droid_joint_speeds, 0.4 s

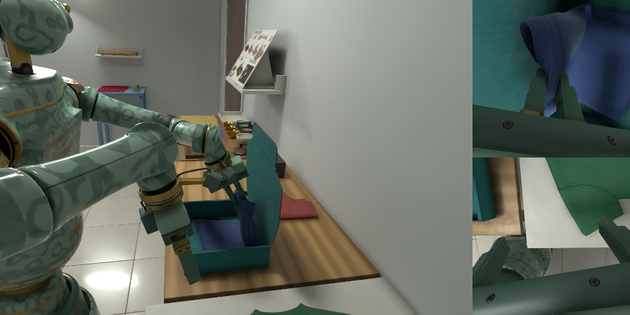R joints 125 71 -111 133 -122 92 -157, 427 -283 200, 25 5 -97, 21 -98 0, 110. L joints 80 8 -73 88 81 -117 17, 584 -3 139, 46 3 -89, -89 5 -46, 13. Torso joints 259. Base. Camera 424 -746 572, 18 91 -37, 98 -17 4

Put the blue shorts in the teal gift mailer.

[0.00, 0.00, 0.00, 0.00, 0.00, 0.00, 0.00, 0.00, -0.05, 0.04, -0.05, 0.18, 0.00, -0.08, 0.19, 0.94, 0.000, 0.000, 0.000, 0.000]
